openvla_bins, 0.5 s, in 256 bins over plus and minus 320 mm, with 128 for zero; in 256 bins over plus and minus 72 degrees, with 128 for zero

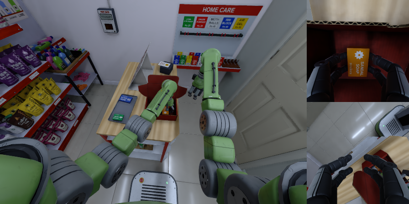R 272 -49 698, 1 62 78, -70 56 -43, 28, tips 19 -22 147, 18 22 146, -18 22 146, -18 -22 146. L 94 64 833, 0 62 79, -100 -6 5, 45, tips 19 30 146, 18 -30 146, -18 -30 146, -18 31 146. Base. Head 5 52. Camera 1576, 0 -62 -79

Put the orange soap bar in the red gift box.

128 128 128 128 128 128 57 128 128 128 128 128 128 128 128 128 128 128 128 128 127 127 128 128 128 112 128 133 129 128 121 129 128 121 129 128 135 129 128 128 128 128 128
